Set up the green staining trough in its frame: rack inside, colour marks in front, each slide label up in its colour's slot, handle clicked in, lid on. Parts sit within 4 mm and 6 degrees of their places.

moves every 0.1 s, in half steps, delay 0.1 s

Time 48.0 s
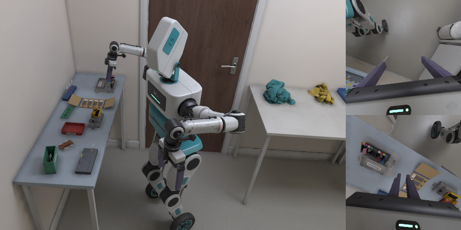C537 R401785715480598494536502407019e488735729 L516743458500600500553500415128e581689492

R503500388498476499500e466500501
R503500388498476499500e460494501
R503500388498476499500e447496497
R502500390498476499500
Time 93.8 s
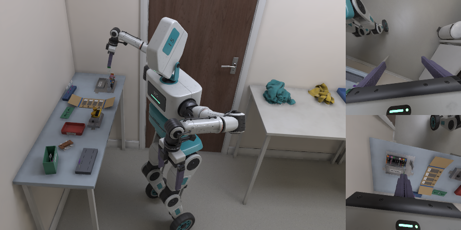C537 R400769743479598498504499400000e483729730 L516743458500600500553500415128e581690492

R500540565
R498552537502502499500
R498556514
R499552502
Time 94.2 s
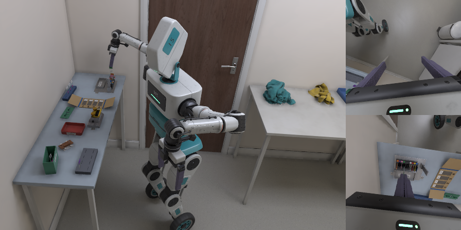C537 R400780759480598500498499400000e481730730 L516743458500600500553500415128e582689492

R498538499
R498520499
R500508500
hold
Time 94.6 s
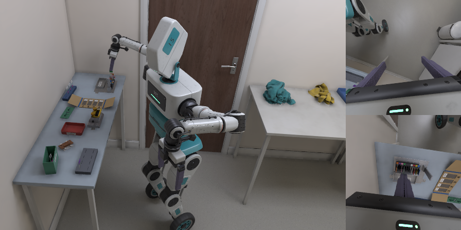C537 R400787759479598500499500400000e482732730 L516743458500600500553500415128e581689492

hold
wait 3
R501504498499500502500
R501508498
R500514500
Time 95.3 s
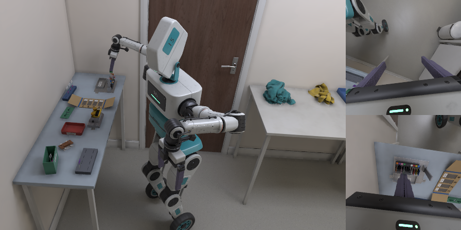C537 R400787758479598500498500400000e483732730 L516743458500600500553500415128e581689492

R500520500502500501500
R500528500
R500534500
R500530500
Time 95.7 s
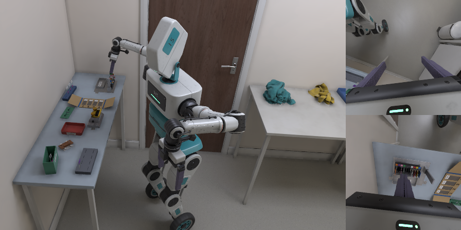C537 R400793758478598501498501400000e484734730 L516743458500600500553500415128e581689492

R502522501500500500510
R500512500500500500509
hold
hold
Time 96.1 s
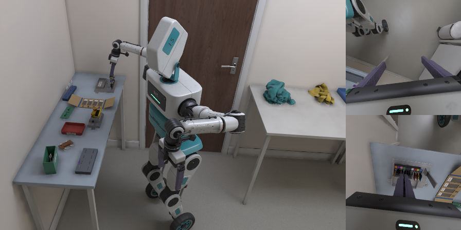C537 R400797758478598501498501400010e484735729 L516743458500600500553500415128e581689492

hold
hold
hold
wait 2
R501482498500498500500
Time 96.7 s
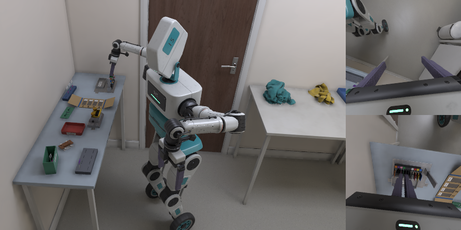C537 R400797758478598501498501400008e484735729 L516743458500600500553500415128e581689492

R501462490500496500511e502494501
R500456463500490500500e508496500
R500460435500484500500e513500499
R498472412500480500500
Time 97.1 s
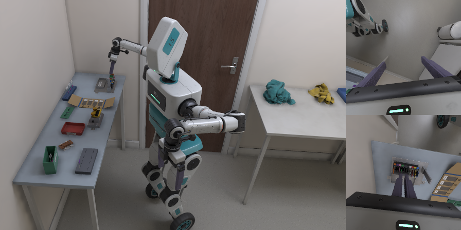C537 R400790755478598500502501400008e485734730 L516743458500600500553500415128e581690492

R497482395498478499500
R496490389499478498500
R497496387498478499500
R497500387498478499500e494504500
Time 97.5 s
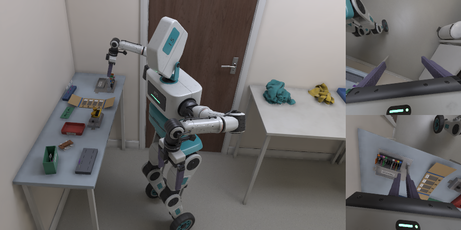C537 R399785733479598497518501402019e487734729 L516743458500600500553500415128e581689492

R497500387498478499500e481502501
R497500387498478499500e473500501
R497500387498478499500e469502499
R497500387498476499500e457498498
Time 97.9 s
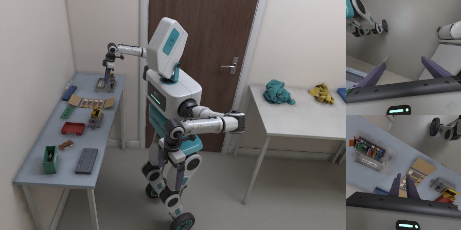C537 R399785708480598494535501406019e484734730 L516743458500600500553500415128e581690492

R497502387498476499500e449494498
R498502389498478499500
R498498389498478499500
R496498389498478499500
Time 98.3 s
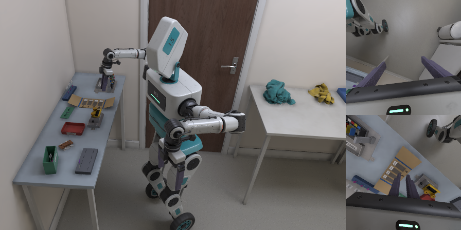C537 R398785682481598490551501414019e473733729 L516743458500600500553500415128e582689492

R497500387500478500500
R499502387500478500500
R498500389498478499500
R498500389498478499500
